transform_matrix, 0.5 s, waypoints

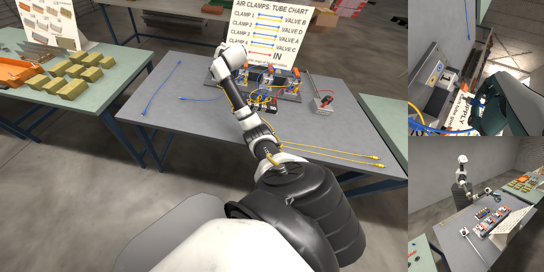R 586 -582 171, 26 -85 -46, 96 29 -1, 1, tips 18 35 106, 19 56 108, 7 45 63, -10 43 55, -23 42 51. Base. Camera 102 -51 504, 43 -38 -82, -59 -80 6
matrix: -0.146 0.956 0.256 0.586 0.433 0.294 -0.852 -0.582 -0.889 -0.014 -0.457 0.171; gripper: 0.001; thumb: 0.018 0.035 0.106; index: 0.019 0.056 0.108; middle: 0.007 0.045 0.063; ring: -0.010 0.043 0.055; little: -0.023 0.042 0.051
base: 0.000 0.000 0.000

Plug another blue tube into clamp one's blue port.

matrix: -0.285 0.711 0.643 0.659 0.325 0.703 -0.633 -0.541 -0.902 0.029 -0.431 0.123; gripper: 0.000; thumb: 0.020 0.054 0.095; index: 0.023 0.038 0.095; ring: -0.011 0.043 0.055; little: -0.022 0.041 0.051
